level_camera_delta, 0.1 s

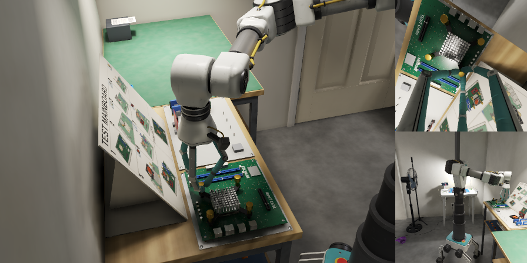R -26 626 627, 0 100 0, -98 0 -19, 9, tips 0 -10 198, 11 0 198, -6 10 198. Camera 681, -3 60 80, 100 6 0

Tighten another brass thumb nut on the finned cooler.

R500499499500515500515t500522491i467496486m519472486
